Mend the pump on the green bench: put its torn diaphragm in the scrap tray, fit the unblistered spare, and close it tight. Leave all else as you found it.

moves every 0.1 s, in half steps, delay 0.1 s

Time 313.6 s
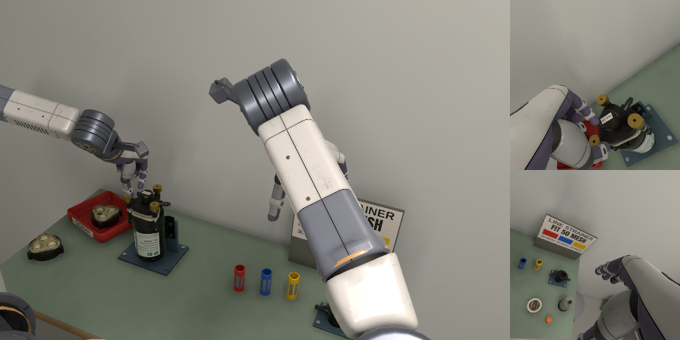C531 R523597397500600500567500574096t515488623i521606624m504606625r487607622l472604602e534585309 L438657488500600500472500404015t516475624i515432626m506457574r490460566l479461560e349592472

L486500505498390501500e592488508
L486500508500388503500e587496504
L486504508500392503500e577504501
L486510505500396503500e571488496
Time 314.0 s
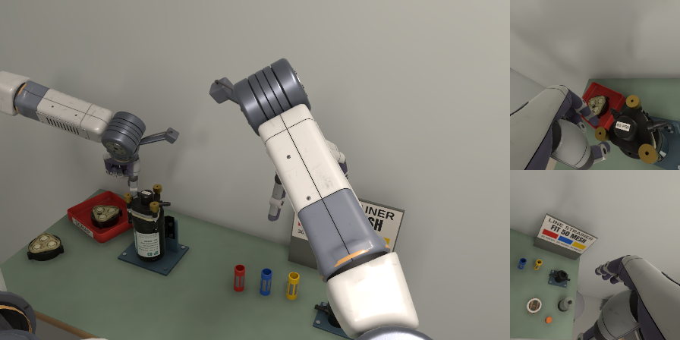C531 R523597397500600500567500574096t515488623i521606624m504606625r487607622l472604602e534584309 L435656489501600500544500410015t516475624i515432626m506457574r490460566l479461560e366590474

L488518504498420501500e553480494
L491532504498456501500e529492496
L492534503
L496524501
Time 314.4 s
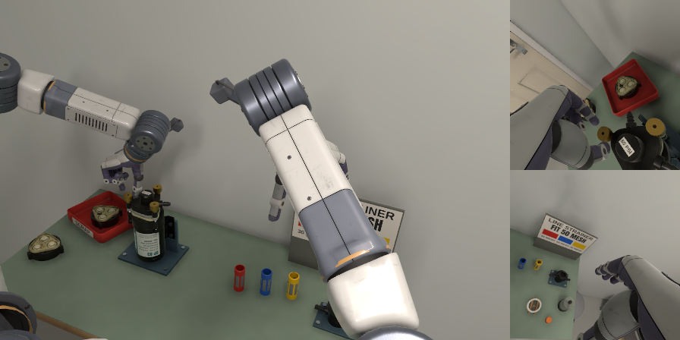C531 R523597397500600500567500574096t515488623i521606624m504606625r487607622l472604602e534585309 L433660490500600500584500446015t516475624i515432626m506457574r490460566l479461560e376588473

L498510501500502500500t499495500i500506500
L501504502500504500500
hold
L500500500t501497499i501505498
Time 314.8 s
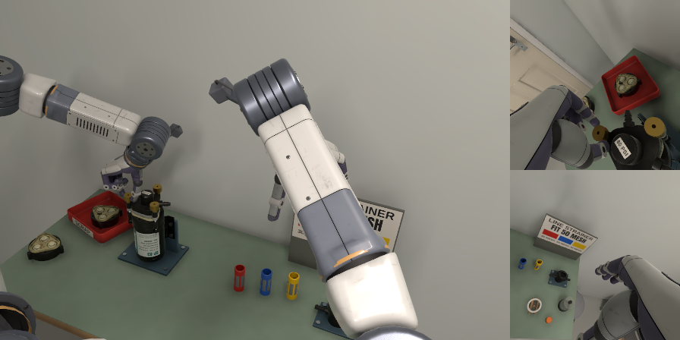C531 R523597397500600500567500574096t515488623i521606624m504606625r487607622l472604602e534585309 L433663490500600500584500446010t515471624i515436626m506456574r490460566l479461560e376589474

Lt501490497i502512496m500500498r500500498l500500498
Lt502484495i503518494m500500497r500500497l500500497
Lt502478492i504522491m500500497r500500497
L500498500500508500500t502476491i504523490m500500497r500500497l501500497
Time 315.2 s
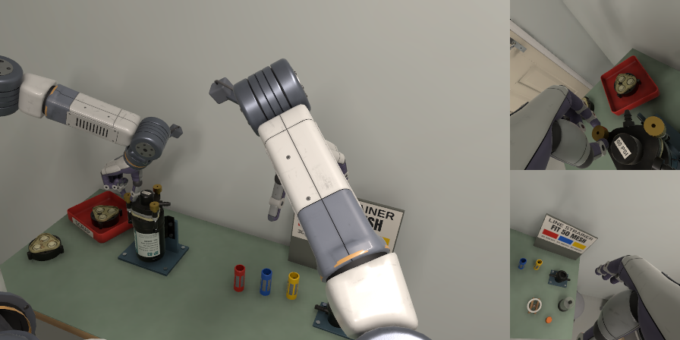C531 R523597397500600500567500574096t515488623i521606624m504606625r487607622l472604602e534585309 L432663490500600500584500445007t515470624i515438625m506456572r490460564l479461558e376589474

L501500502500548500500t502477492i504522491m500500497r500500497
L501500502500592500500t502479493i504521492m500500497r500500497l501499498e444480501
L500498500502620499500t503480493i504520492m500500497r500500497l500500498
L500498500500628497500t504482494i501518493m500500497l500500498
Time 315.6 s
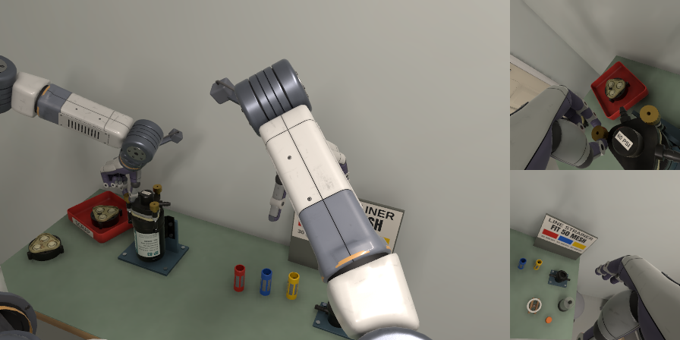C531 R523597397500600500567500574096t515488623i521606624m504606625r487607622l472604602e534585309 L433664491499600499564500423007t513469624i517439625m506456569r490460561l479461555e371588474

L502500499499626498500t504484495i501516494m500500497r500499497l500500498e384498490
L502500499500626500500t503485495i501515495m500500497l500499498
L502500499500622500500t502486496i502514496e392504477
L500500497500618500500t502487496i502513496m500499498r499499499l500499499
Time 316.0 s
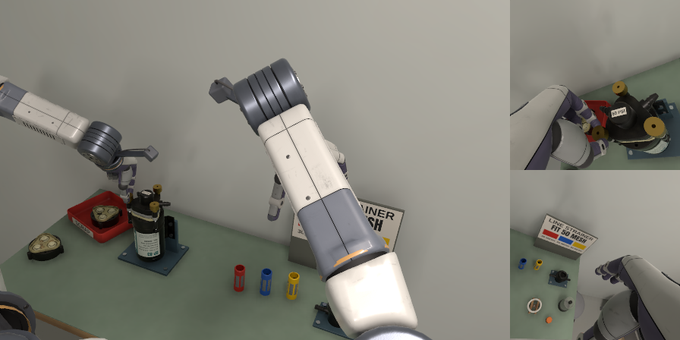C531 R523597398500600500567500574096t515488623i521606624m504606625r487607622l472604602e534585309 L433663491500600499484499401007t515469624i516439625m507456565r491459558l479460552e350587472

L502500499499604498500l500499499
L502500499499588498500t501489497i502513496r499499499
L500500497499576498500i502512496r500499499l500499500e472496488
L500500497500572500500r500498499l500499500
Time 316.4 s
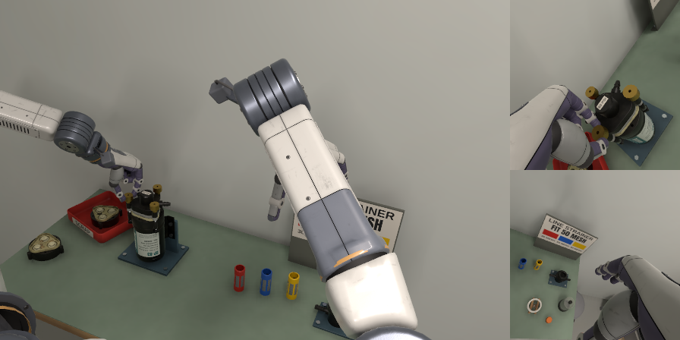C531 R523597398500600500567500574096t515488623i521606624m504606625r487607622l472604602e534585309 L433663491499600500423499436008t516469624i515438625m507455563r490458556l478459551e335589468

L500500497500568500500t501490497e494510499
L500500500500568500500e494530502
L499500498499568498500t501488497i502513496
L500500497500572500500t500487496i502514495
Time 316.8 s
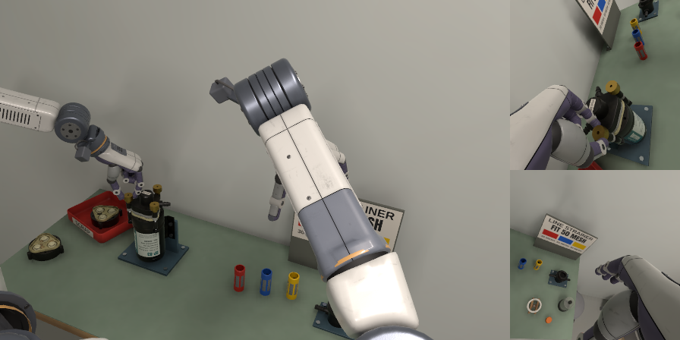C531 R523596398500600500567500574096t515488623i521606624m504606625r487607622l472604602e534584309 L433663491499600500403499477008t516469624i515438625m507455563r490457556l478458551e333590467

L502500496500578500500
L500500497500584500500t499488497
L499500498500594500500i502514496e560514521
L499500498500610500500t500486496i502515495
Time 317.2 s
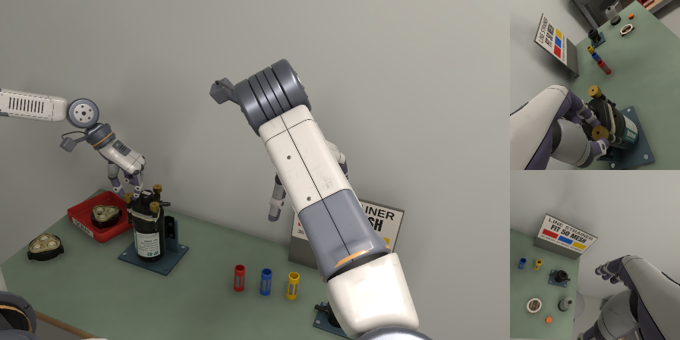C531 R523597397500600500567500574096t515488623i521606624m504606625r487607622l472604602e534584309 L433663490500600500404500528008t516469624i515438625m507455563r490457556l478458551e338595469

L499500498500622500500
L499500498500628500500t500490497i502513496e620510522
L499500498500628500500t500491498i502511497
L499500498501628502500t500492498i501510497
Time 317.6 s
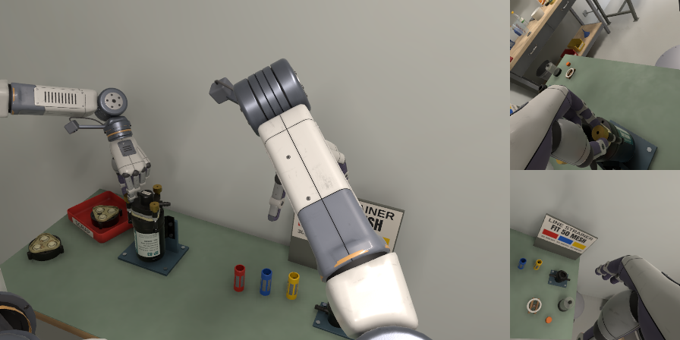C531 R523597398500600500567500574096t515488623i521606624m504606625r487607622l472604602e534585309 L433663490501600500451500587008t515469624i515438625m507455563r490457556l478458551e356598474

L499500498500628503500t500493498e608500496
L498500501500626503500t499493498i501508498
L498498501501602502500t499496499i501504499e566486492
L498498501501554502500t499500500i500501500
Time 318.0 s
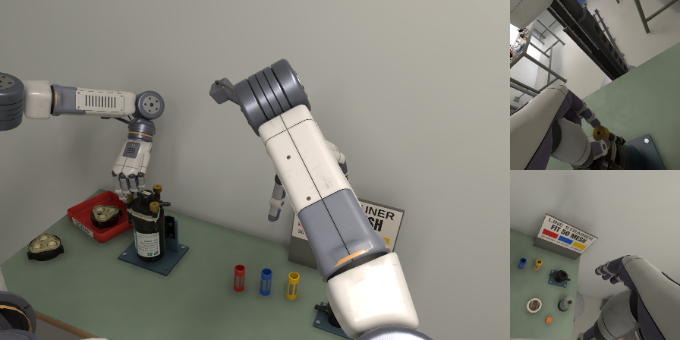C531 R523597397500600500567500574096t515488623i521606624m504606625r487607622l472604602e534585309 L433663490501600500534500594008t518470624i515438625m507455563r490457556l478458551e377598474

L498494501t498502500i500498500
L498488501t498504500i500496500
L500478500t499504500i500496500
L500468500i500496500m500500502r500501502l500501501
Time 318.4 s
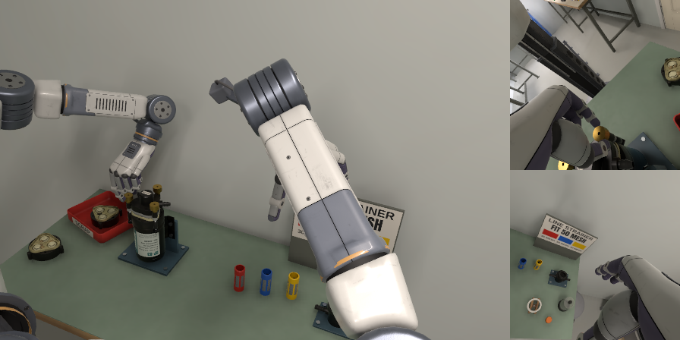C531 R523597397500600500567500574096t515488623i521606624m504606625r487607622l472604602e534585309 L433662490500600500555500583012t517472625i515435626m507455563r490457556l478458551e381597474

L500466500500502500500t499501500m500501506r500502504l501502503
L500472500r500504505l501502506
L500482500m500500506r500501505l500500504
Lm500499504r500500504l500500502
